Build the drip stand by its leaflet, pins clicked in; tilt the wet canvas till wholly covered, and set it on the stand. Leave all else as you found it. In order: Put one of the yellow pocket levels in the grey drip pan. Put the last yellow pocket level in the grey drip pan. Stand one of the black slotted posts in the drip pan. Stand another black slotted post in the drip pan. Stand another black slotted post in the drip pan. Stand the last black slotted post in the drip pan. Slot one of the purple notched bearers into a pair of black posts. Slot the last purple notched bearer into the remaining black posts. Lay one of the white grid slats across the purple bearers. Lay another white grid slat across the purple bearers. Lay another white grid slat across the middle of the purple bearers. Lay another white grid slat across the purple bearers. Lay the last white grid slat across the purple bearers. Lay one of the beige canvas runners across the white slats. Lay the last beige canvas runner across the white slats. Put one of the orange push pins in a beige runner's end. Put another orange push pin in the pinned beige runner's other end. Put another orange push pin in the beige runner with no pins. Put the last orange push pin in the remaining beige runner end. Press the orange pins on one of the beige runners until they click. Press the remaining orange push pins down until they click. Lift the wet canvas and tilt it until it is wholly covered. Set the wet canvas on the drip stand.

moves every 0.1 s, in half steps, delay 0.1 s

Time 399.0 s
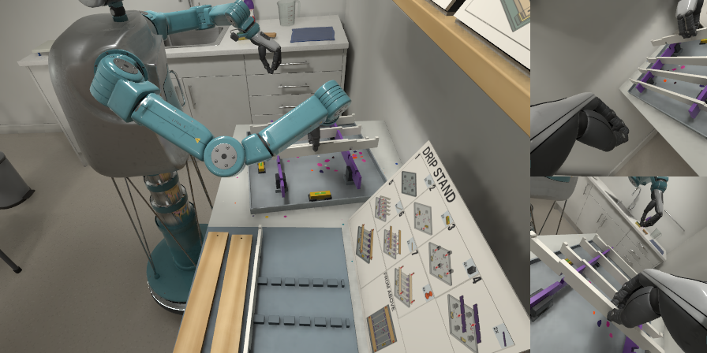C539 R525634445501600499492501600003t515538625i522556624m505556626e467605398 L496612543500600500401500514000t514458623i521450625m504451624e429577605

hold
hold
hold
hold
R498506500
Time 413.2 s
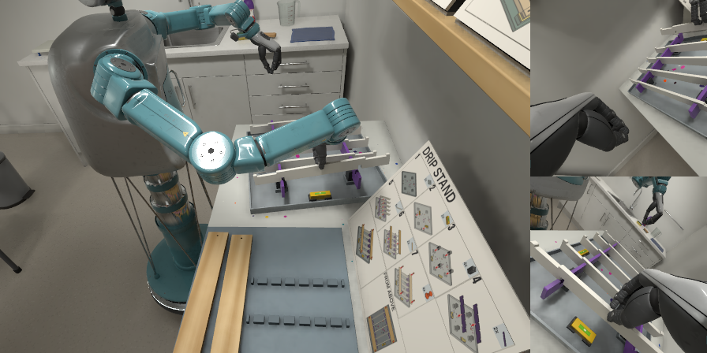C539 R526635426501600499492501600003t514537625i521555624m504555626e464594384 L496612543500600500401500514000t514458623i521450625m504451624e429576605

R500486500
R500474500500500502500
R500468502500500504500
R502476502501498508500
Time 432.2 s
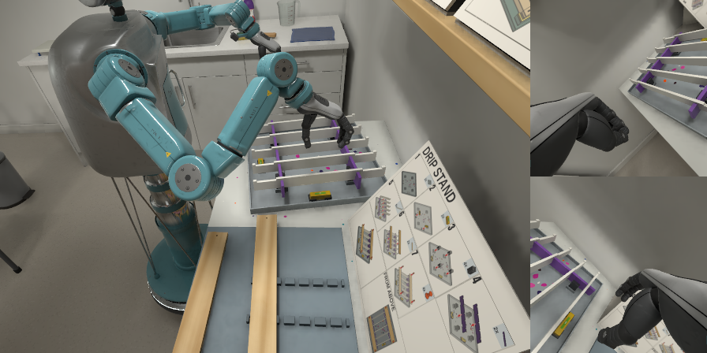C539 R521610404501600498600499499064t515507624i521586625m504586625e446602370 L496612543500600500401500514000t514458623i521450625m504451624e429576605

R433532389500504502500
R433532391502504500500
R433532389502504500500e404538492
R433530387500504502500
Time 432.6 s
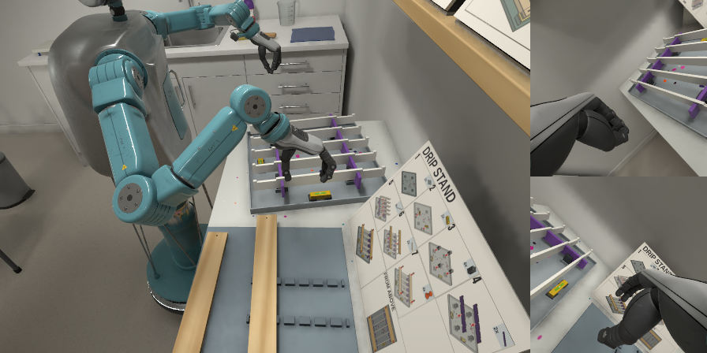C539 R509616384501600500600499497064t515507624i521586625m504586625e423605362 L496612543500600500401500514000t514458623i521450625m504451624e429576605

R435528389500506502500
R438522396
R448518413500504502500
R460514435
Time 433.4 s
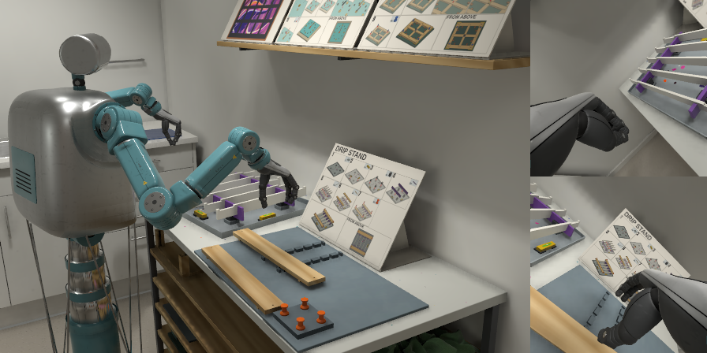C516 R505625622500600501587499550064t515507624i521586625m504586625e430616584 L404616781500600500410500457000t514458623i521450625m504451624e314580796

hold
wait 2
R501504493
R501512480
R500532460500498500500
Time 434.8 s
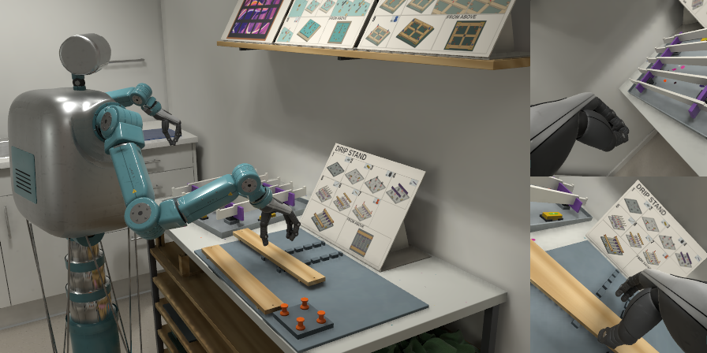C516 R505649610500600500585500552064t515507624i521586625m504586625e420623586 L404616781500600500410500457000t514458623i521450625m504451624e314580796

R500502500
hold
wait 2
R498512499
R500526497
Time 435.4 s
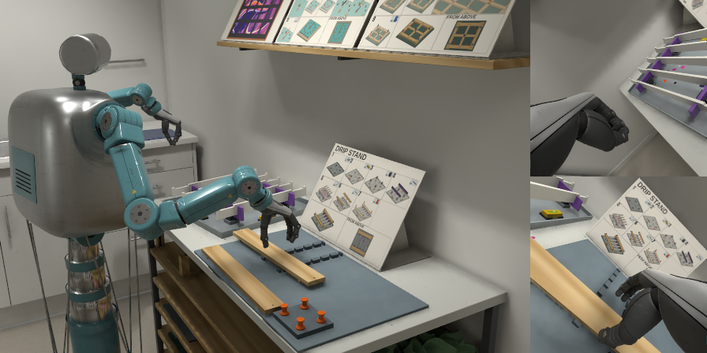C516 R506650610500600500585500552064t515507624i521586625m504586625e419624586 L404616781500600500410500457000t514458623i521450625m504451624e314580796

R500538497501500498500
R501542498
R500540500
R500532500
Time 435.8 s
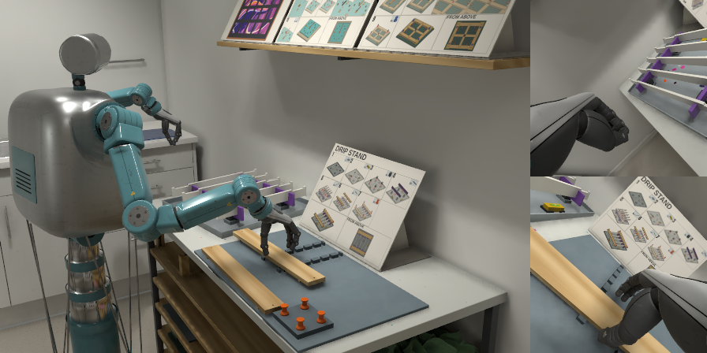C516 R506658609500600501585499552064t515507624i521586625m504586625e417626588 L404616781500600500410500457000t514458623i521450625m504451624e314580796

R498518499
R500506500
hold
hold
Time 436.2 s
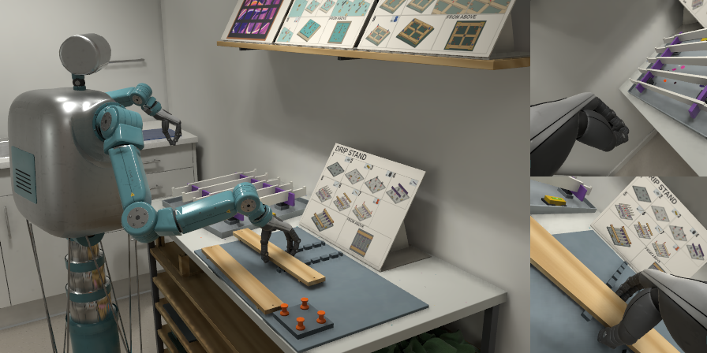C516 R506661610500600500585499552064t515507624i521586625m504586625e417626588 L404616781500600500410500457000t514458623i521450625m504451624e314580796

Rt500505500i500495500m500495500
hold
Rt500505500i500495500m500495500
Rt500504500i500495500m500495500
Rt500504500i500495500m500495500
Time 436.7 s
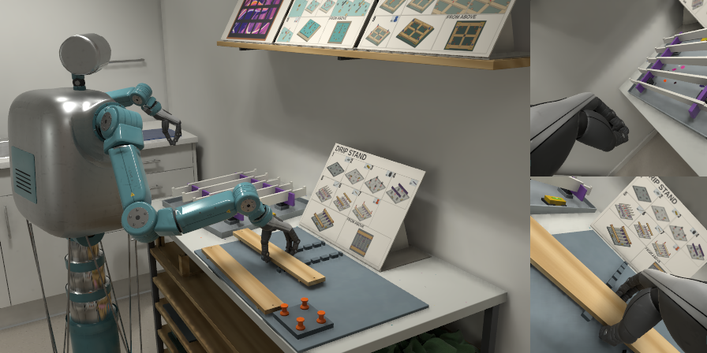C516 R506661609500600500585499552054t515512624i521581625m504581625e417626588 L404616781500600500410500457000t514458623i521450625m504451624e314580796

Rt500499500i500499500m500500501
Rt500507500i500497500m500499500
Rt501515498i500492499m500497499
Rt501521497i500488498m500494498
Ri500488498
R500494500t501520497i500486498m500491499
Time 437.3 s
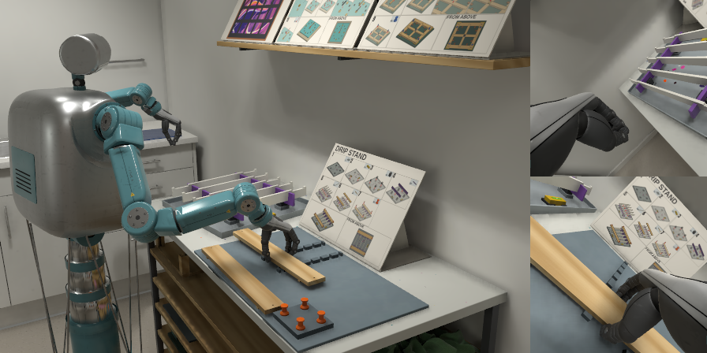C516 R506661609500600500585499552050t515514624i521579625m504579625e417626588 L404616781500600500410500457000t514458623i521450625m504451624e314580796

R500484500
R500470500
R500462500t501521496
R500460500
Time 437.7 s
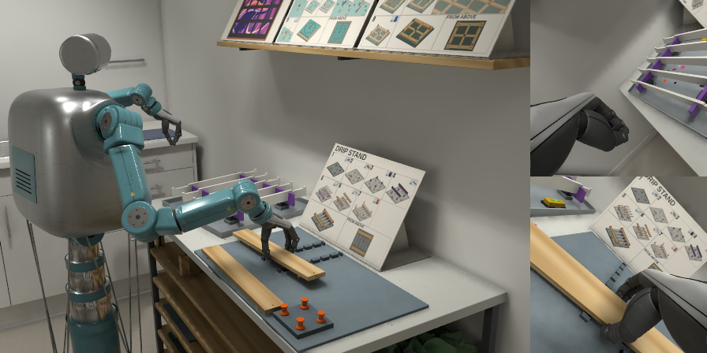C516 R505657609500600500585499552050t515514624i521578625m504578626e417625587 L404616781500600500410500457000t514458623i521450625m504451624e314580796

R500466500
R500476500
R500488500
hold
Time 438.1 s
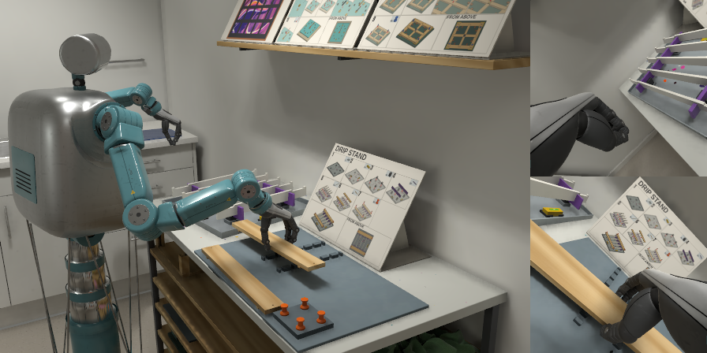C516 R506651609501600500585499552050t515514624i521578625m504579626e418624586 L404616781500600500410500457000t514458623i521450625m504451624e314580796

hold
R502496504
R504490514
R513476537
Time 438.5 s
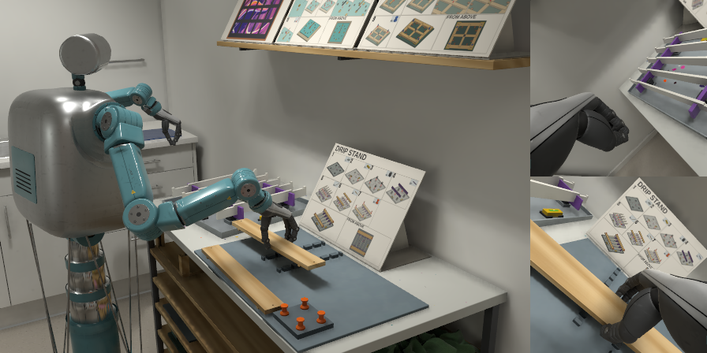C516 R506651610500600500585499552050t515514624i521578625m504579626e419624586 L404616781500600500410500457000t514458623i521450625m504451624e314580796

R520460562
R527444589500498500500
R530434610
R531428624502496501500
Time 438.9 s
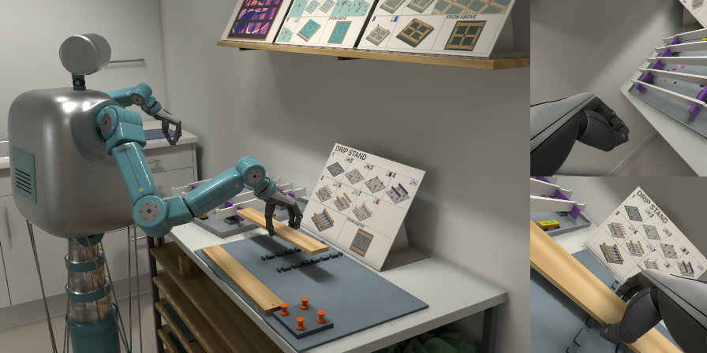C516 R510642624500600500585500553050t515514624i521578625m504579626e430620589 L404616781500600500410500457000t514458623i521450625m504451624e314580796

R528426630
R524424631502496501500e590458551
R521424632e587458564
R516424632503498500500e581458578
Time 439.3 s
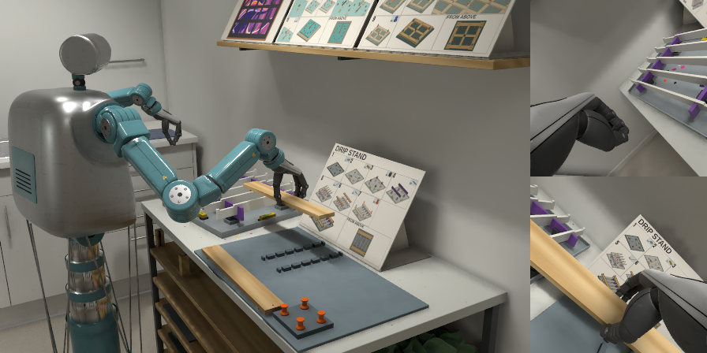C516 R515627651499600500584501555050t515514624i521578625m504579626e449611599 L404616781500600500410500457000t514458623i521450625m504451624e314580796

R512426634503498500500e572462594
R505426636503496500500e564466610
R502426636503496500500e552466621
R497430635503496500500
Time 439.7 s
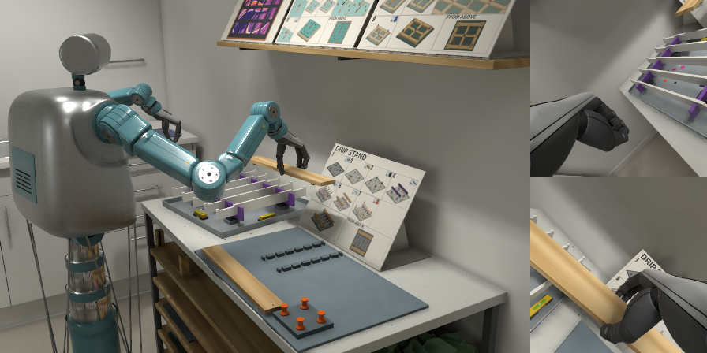C516 R517612679499600500583501556050t515514624i521578625m504579626e463603621 L404616781500600500410500457000t514458623i521450625m504451624e314580796

R492438635503496500500
R486456633t502521497i499487498m501492498
R483474633501496498500
R479488632
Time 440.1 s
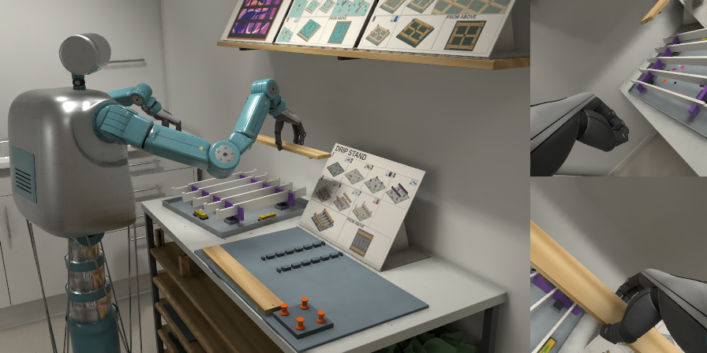C516 R515601707498600501582501558050t515514624i521578625m504578625e466595646 L404616781500600500410500457000t514458623i521450625m504451624e314580796

R474498631503496500500
R470514630
R467532624503498500500
R467558609
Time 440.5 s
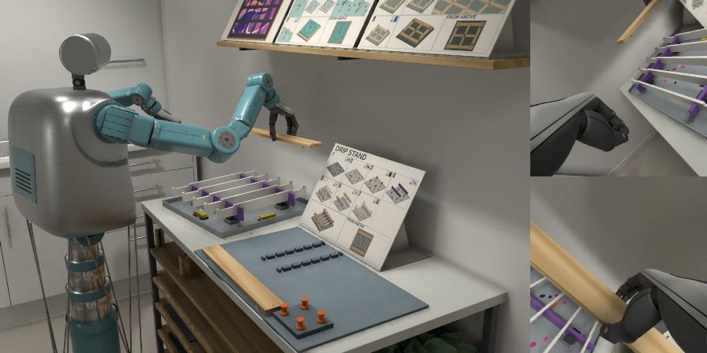C516 R509603737498600501580501560050t516514624i521578625m505578625e462591666 L404616781500600500410500457000t514458623i521450625m504451624e314580796

R473578590503498500500
R480592560
R488596535
R494598513
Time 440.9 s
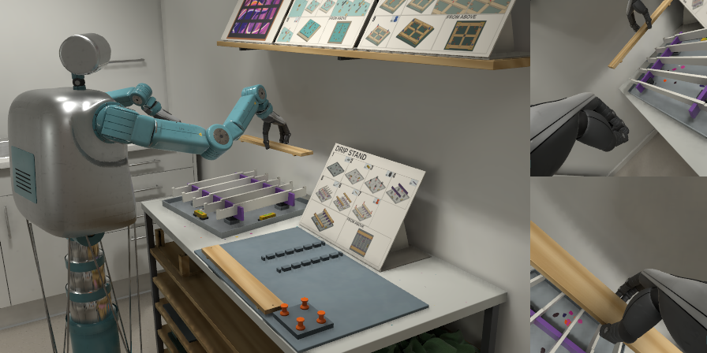C516 R505618750498600502580501560050t516514624i521578625m505578625e456596673 L404616781500600500410500457000t514458623i521450625m504451624e314580796

R500594503
R500582500
R498566499
R498542499
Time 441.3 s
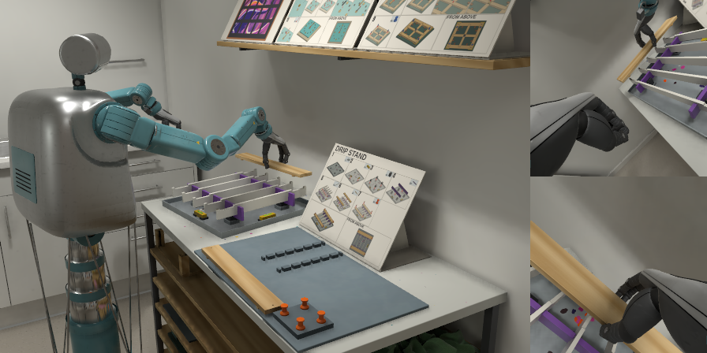C516 R504636751498600502580500560050t516514624i521578625m505578625e453603672 L404616781500600500410500457000t514458623i521450625m504451624e314580796

R500522500
hold
hold
hold
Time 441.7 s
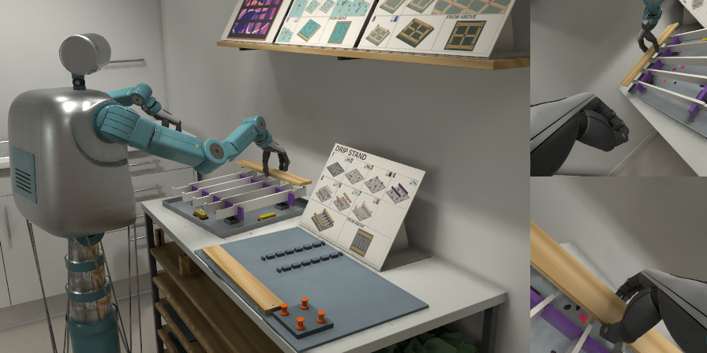C516 R504640751498600502580500560050t516514624i521578625m505578625e452604672 L404616781500600500410500457000t514458623i521450625m504451624e314580796

hold
hold
R501504498500498500500
R503510497
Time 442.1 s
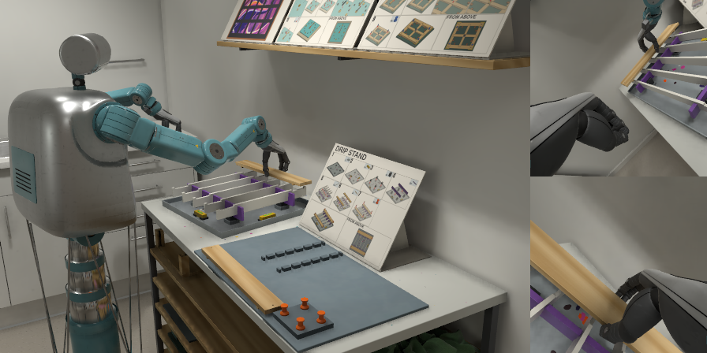C516 R504640751498600502579500561050t516514624i521578625m505578625e452604672 L404616781500600500410500457000t514458623i521450625m504451624e314580796

R501512496502498501500
R503510497
R501508498
R501510498
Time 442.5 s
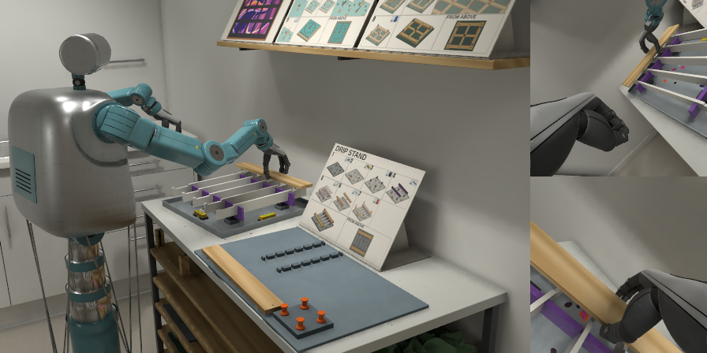C516 R505643751497600503579500561050t516514624i521578625m505578625e452605671 L404616781500600500410500457000t514458623i521450625m504451624e314580796

R500510500
R500510500
R500514500
R500518500
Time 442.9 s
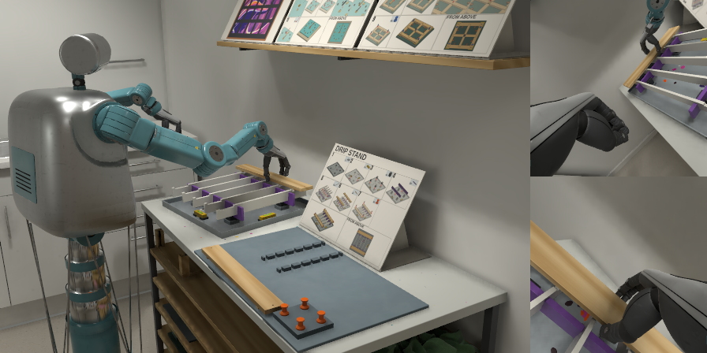C516 R505645750498600503579500561050t516514624i521578625m505578625e452606671 L404616781500600500410500457000t514458623i521450625m504451624e314580796

R500512500
hold
hold
R500502500
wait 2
Rt500511499i500494499m500496499
Rt500499500i500499500m500499500
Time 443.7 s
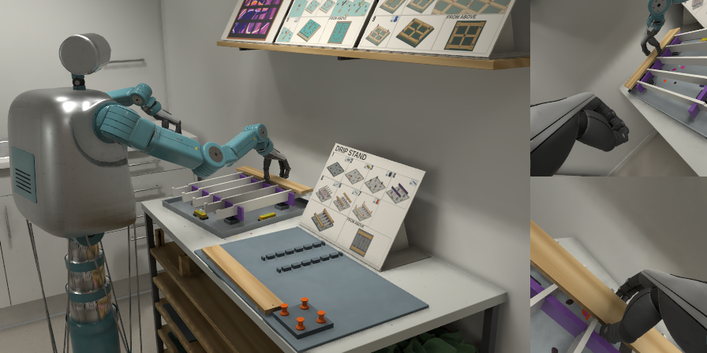C516 R505647751498600503579500561050t516513625i521578625m504578625e451606671 L404616781500600500410500457000t514458623i521450625m504451624e314580796

Ri500501500m500501500
Rt500499500i500502500m500502500
Rt500498500i500502500m500503500
Rt500497500i500503500m500503500
Rt500493500i500506500m500506500
hold
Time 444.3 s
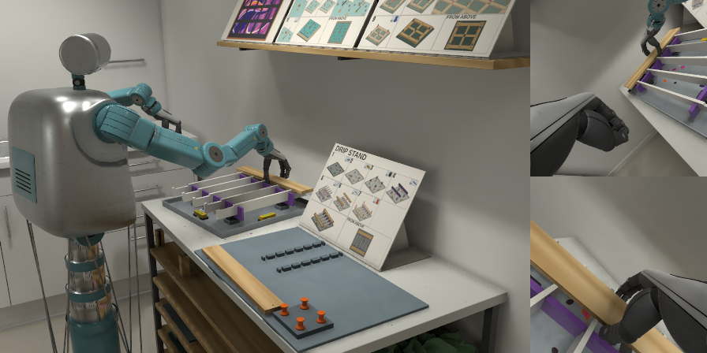C516 R505647751497600503579500561055t516511624i521582625m504582625e451606671 L404616781500600500410500457000t514458623i521450625m504451624e314580796

Rt499493500
hold
R498496499t499494499
R498488499t499494499
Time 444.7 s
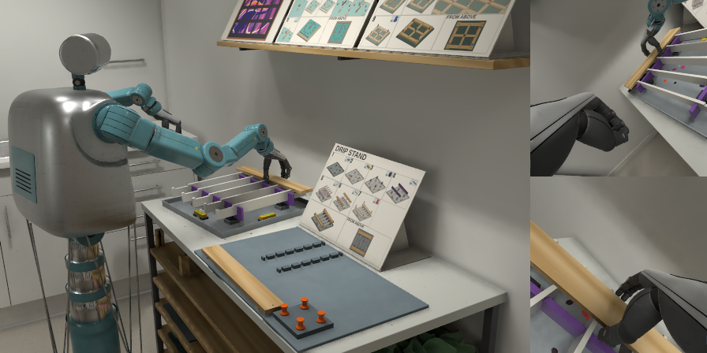C516 R505647751497600503579500561063t515508625i521586625m504586625e451606671 L404616781500600500410500457000t514458623i521450625m504451624e314580796

R498474499
R500462500
R500458500t500502500
R500466500t501504501
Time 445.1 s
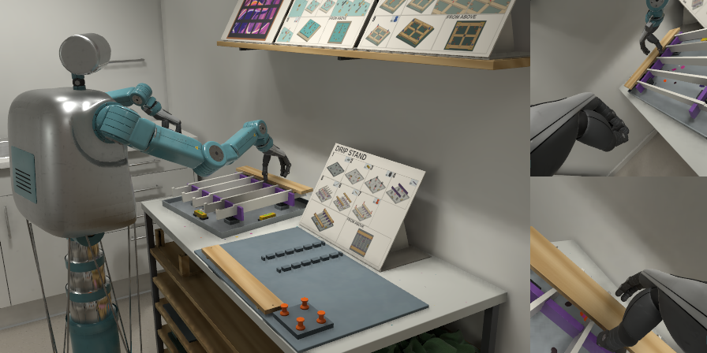C516 R505641750497600503579500561068t514503624i521586625m504586625e453605671 L404616781500600500410500457000t514458623i521450625m504451624e314580796

R500478500
hold
Rt500501500
hold
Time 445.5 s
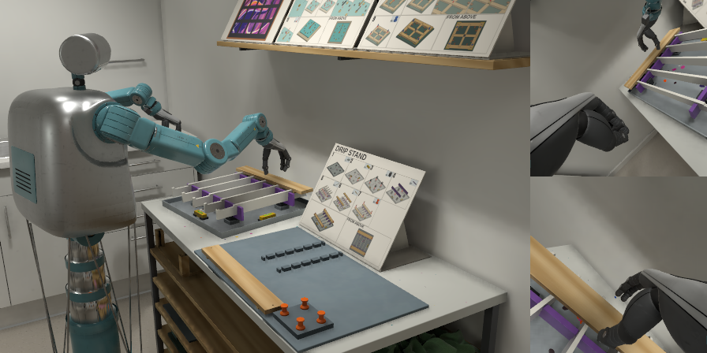C516 R505637750497600503579500561064t515507625i521586625m504586625e453604671 L404616781500600500410500457000t514458623i521450625m504451624e314580796

hold
B497497498
B488489491
B476479482
B466471474
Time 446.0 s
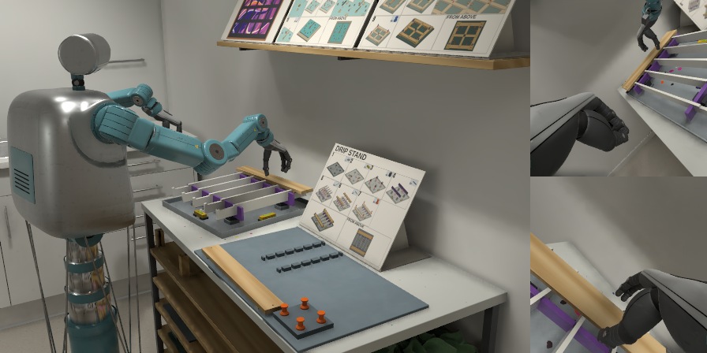C516 R506638740498600503581500559064t515507624i521586625m504586625e452604661 L407616774500600499409500459000t514458623i521450625m504451624e317580790

R501496493 B461467470
B461466471
B466470474
B475478481
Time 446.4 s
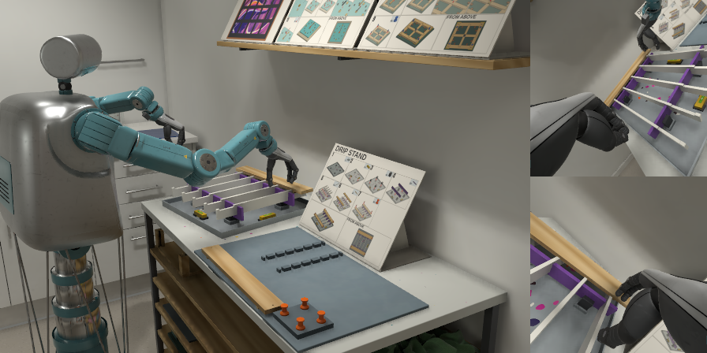C516 R510637703498600504585500552064t515507624i521586625m504586625e449603631 L413615745500600500405500467000t514458623i521450625m504451624e325580770

B487489490
hold
hold
hold
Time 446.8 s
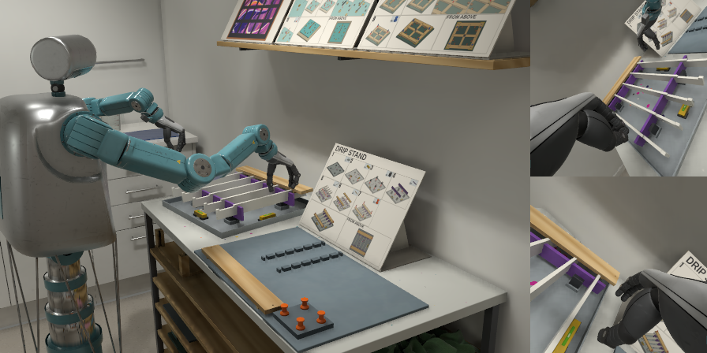C516 R510637697498600503586500551064t515507624i521586625m504586625e448604624 L414616740500600500405500469000t514458623i521450625m504451624e327580766

hold
hold
hold
hold
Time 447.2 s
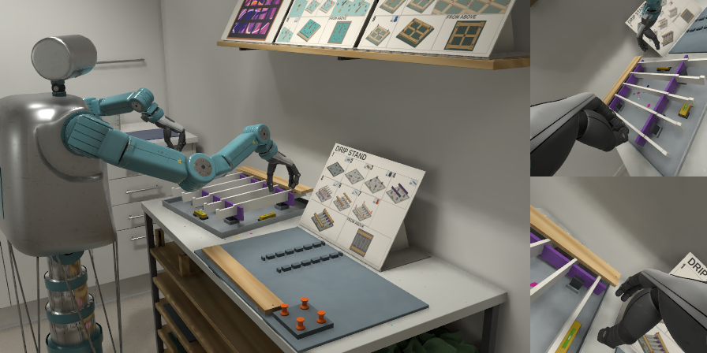C516 R510637697498600503586500551064t515507624i521586625m504586625e448603625 L414616740500600500405500469000t514458623i521450625m504451624e327580766

Le503516497
Le507540492
Le512558486
Le514566480
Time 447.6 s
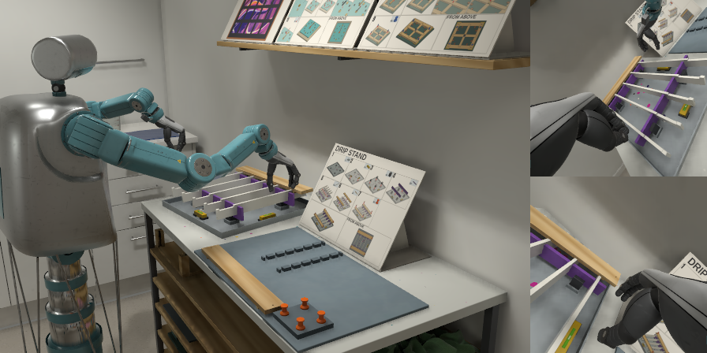C516 R510637697498600503586500551064t515507624i521586625m504586625e448604625 L414616740500600500405500469000t514458623i521450625m504451624e328587765

Le517566477
Le521566473
Le523566467
Le525566461
